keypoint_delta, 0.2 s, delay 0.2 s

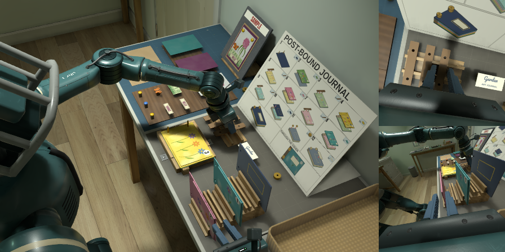R 80 896 547, -38 30 87, 91 -4 41, 18. L 133 991 977, 31 94 14, 41 0 -91, 28. Base. Camera 1021, 0 71 70, 100 0 0

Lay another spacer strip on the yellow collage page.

L500506499 B500500500
